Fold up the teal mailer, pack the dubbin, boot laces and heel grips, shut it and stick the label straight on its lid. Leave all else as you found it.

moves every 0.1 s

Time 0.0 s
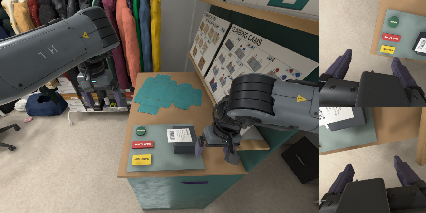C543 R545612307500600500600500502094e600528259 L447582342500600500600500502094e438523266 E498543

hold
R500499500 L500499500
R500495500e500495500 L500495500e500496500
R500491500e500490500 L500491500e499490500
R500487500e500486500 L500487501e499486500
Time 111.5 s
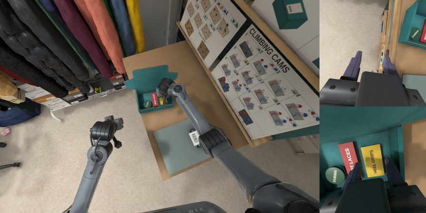C569 R504701348496598519598500520055e552636263 L439672294489591539596500526050e418648190 E491569

R506447499501500500500
R516448499502500500497
R532457497505500501500
R545467495507500501500
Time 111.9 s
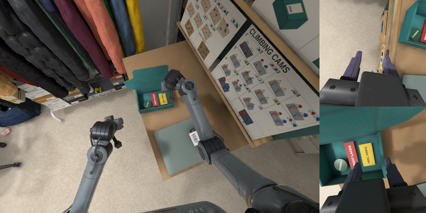C569 R513680347495597525598500520052e551640256 L438672294489591539596500526050e418648190 E491569

R553472493508500501495
R549474494508500501500
R531485496
R511496499501500500500
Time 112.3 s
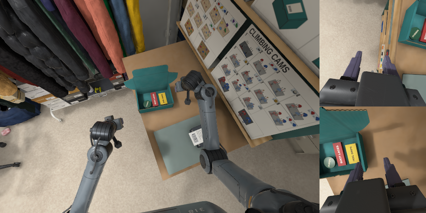C569 R530672344493594533598500520049e553645246 L439672294489591539596500526050e418648190 E491569

hold
hold
R500496507500489495500 L500496515505513508500
R500491514500478491500 L500492530509525516500
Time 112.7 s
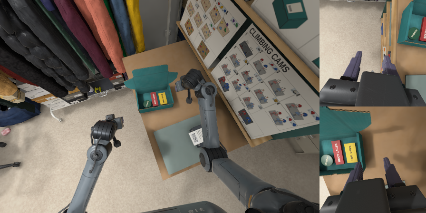C569 R530670347494594532595495531049e553645248 L439671299487588545599507513050e416648191 E491569

R500488518500475490500 L500490536510528518500
R501490516500476490500 L501491534509527517500
R501491515502476492500 L502491533507525517500
R501490516504477493500 L501491534506524516500
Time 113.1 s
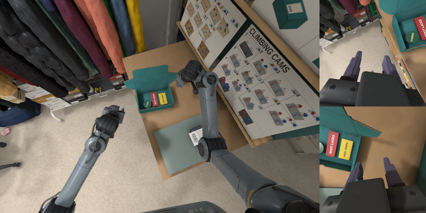C569 R530666353495595532579484560049e551640257 L439667312486579560593530481050e404643201 E491569

R501489516505477493500 L501491534505522514500
R501490516505475494500e504489518 L503492533503521512500
R501490516504473494500e503486520 L501490534500521511500
R502490516504470493500e500486519 L501491534497521510500
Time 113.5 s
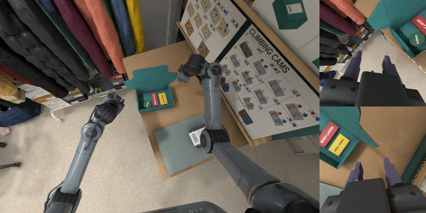C569 R531662361491593536543471585049e553635265 L440663329493575566572550451050e408644210 E491569

R501491516502466493500e494486517 L500491534494522509500
R497495516500464493500e492483519 L499492533490524509500
R486508515499465494500e503482521 L500493533486527508500
R480520513498470495500 L505497533484528507500
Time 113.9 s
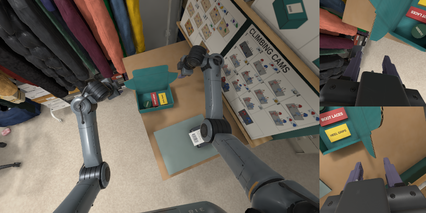C569 R528661367483594530497469595049e552628273 L439660342505583556546548425050e434644232 E491569

R486516507498482497500 L516509531482525504500
L521520527482519502500
R499502499 L515516515488511501500
L504507504
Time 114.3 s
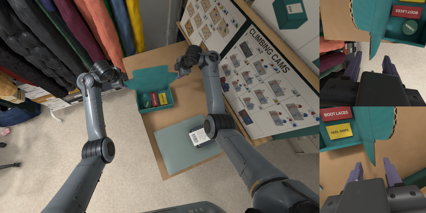C569 R525665369481595526481471594049e555625277 L447665353515594532518529406050e440630255 E491569

hold
hold
hold
hold
L499500500
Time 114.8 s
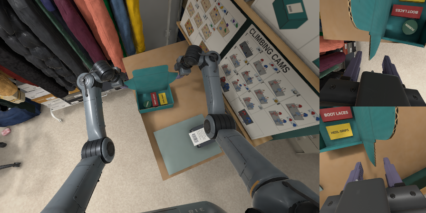C569 R525665369481595526481471594049e555625277 L446666353515594532519529406050e440630255 E491569

L498500500
hold
hold
hold
R498509502500500500493 L502509503500500500493
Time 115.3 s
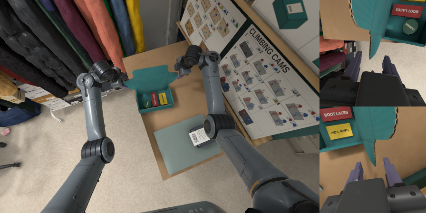C569 R525665369481595526481471594049e555625277 L446666353515594532519529406050e439630255 E491569

R497518504500500500485 L504518506500500500485
R497522505 L503521507
R496520504500500501460 L503519505500500500460
R499512496501500501461 L502512496500500500460
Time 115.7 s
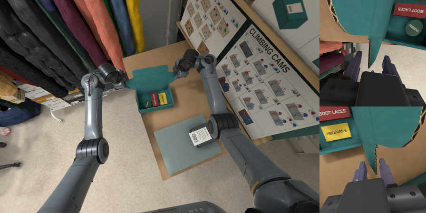C569 R523674371481595525481471594024e559624278 L447674356515594532519529406050e434630255 E491569

R502505487 L503505488501500500460
R503502489500500500500 L503502489
R501501496500501500500 L501501495500499499500
R501502492500506502500 L502501492500495498500
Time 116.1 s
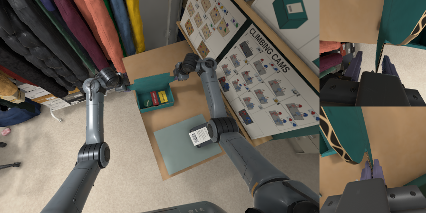C569 R524675367481595526482471594006e559628274 L448675352515593533519530406040e435633251 E491569

R502504484499510503500 L504504485500490497460
R502505484498513504500 L504505485500486496500
R501504490499515504500 L502502492500485495500
R500503493499515504500 L502501495500485495500
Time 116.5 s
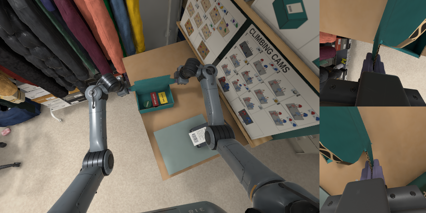C569 R524676362481594528502472596006e557634267 L450677347514593535538528412007e438638244 E491569

R500504493498516505500 L502501495500483495500
R498504492498521506500 L504502494501479494500
R497505490497526507500 L506503492501474493500
R495505489497529508500 L508503492501472492500
